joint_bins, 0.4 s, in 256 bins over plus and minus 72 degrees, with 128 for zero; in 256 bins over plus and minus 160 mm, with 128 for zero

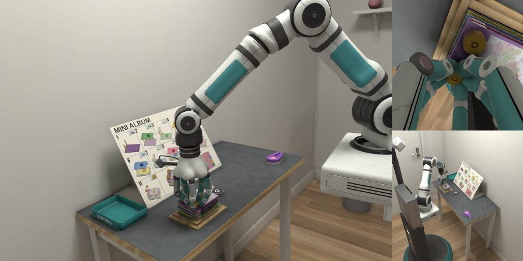R joints -40 34 99 0 47 166, 482 362 871, 0 0 -100, -58 -81 0, 15, tips 0 -13 146, 10 -3 144, 7 12 146, -7 17 148, -17 -8 147. Torso joints 630. Base. Camera -28 1002 1339, 58 -76 -29, -81 -58 -7

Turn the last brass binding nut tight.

128 128 128 128 128 128 26 128 121 131 133 126 130 135 133 132 125 145 136 118 118 135 128 128 128 128
